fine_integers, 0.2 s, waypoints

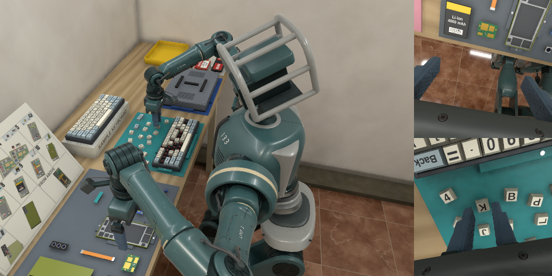R 451 -274 33, -1 0 -100, 0 100 0, 24. L 289 344 205, 0 0 -100, 0 -100 0, 110. Base. Camera 35 795 887, 14 -76 -64, -97 -22 4
45149,-27373,3285,-65,-31361,-27,2400,28887,34413,20481,31404,3,30,11000,0,0,0

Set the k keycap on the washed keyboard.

45156,-27351,1193,-77,-31419,23,2340,28887,34409,20470,31404,1,28,11000,10,17,2
